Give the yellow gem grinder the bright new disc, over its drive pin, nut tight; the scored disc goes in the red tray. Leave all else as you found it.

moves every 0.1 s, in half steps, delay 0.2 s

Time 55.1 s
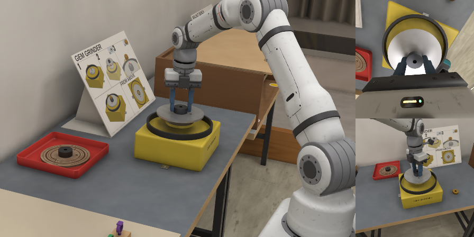C522 R510659652500600500600500509043e554563578

hold
R499504497
R499500497
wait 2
R500500500
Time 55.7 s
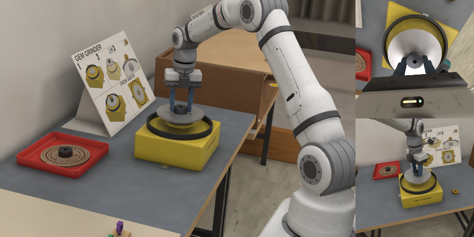C522 R510659652500600500600500509043e553563578

R502500501
hold
R504500501
R502500501
R500500500
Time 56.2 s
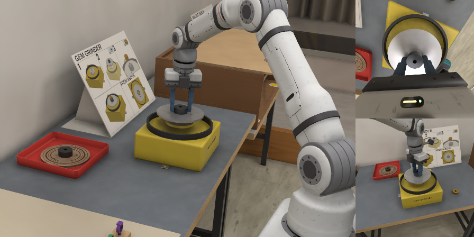C522 R510659652500600500600500509043e554563578

R499496497
hold
hold
hold
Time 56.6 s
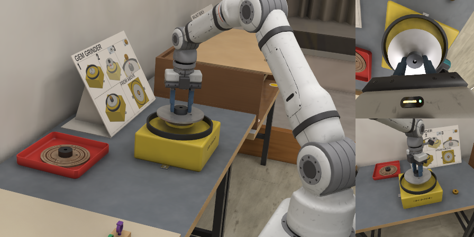C522 R510660652500600500600500509043e554563579

hold
R500508500
R500518500
R500524500
R501520498
R501512498
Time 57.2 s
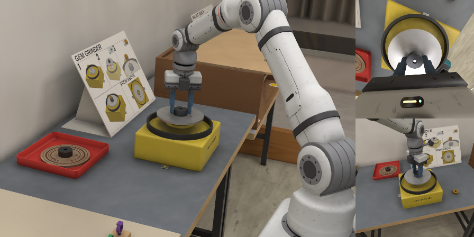C522 R510662652500600500600500509043e553564579

hold
hold
R500500500500500500513
hold
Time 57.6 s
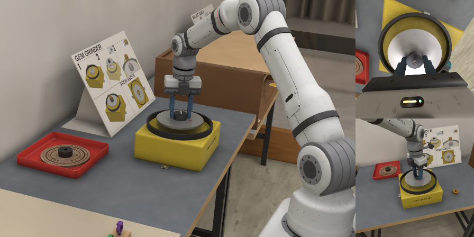C522 R510665652500600500600500509043e553565580

R500498500
hold
hold
hold
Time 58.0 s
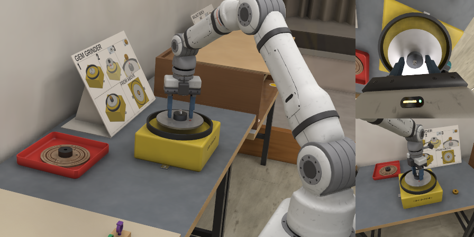C522 R510665652500600500600500509056e553565580

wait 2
R501474498
R501450503
R514436517
R530444539500504500500
R549466564500506500500
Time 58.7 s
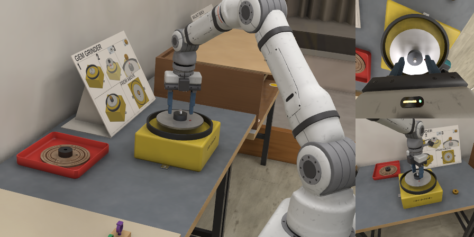C522 R510660652500600500600500509056e553563579

R559488579500506500500
R565500587500506500500
R565504587500506500500
R565506586500506500500
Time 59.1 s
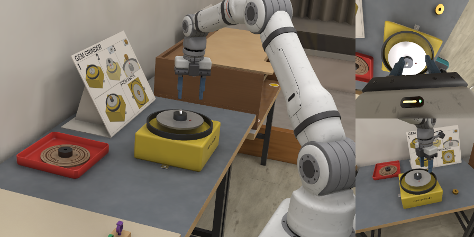C522 R519652663500600500600500506056e558566583

R566514584500506500500
R561532580502506501500
R555550572503506499500
R541568557
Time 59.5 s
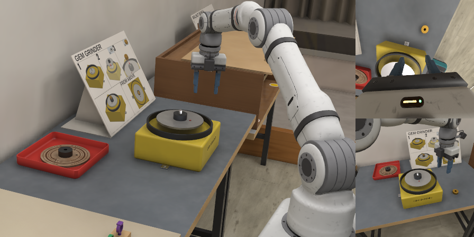C522 R534654684500600499600500501056e564582598

R531580541500502500500
R517590524500502500500
R510590514
R503578505
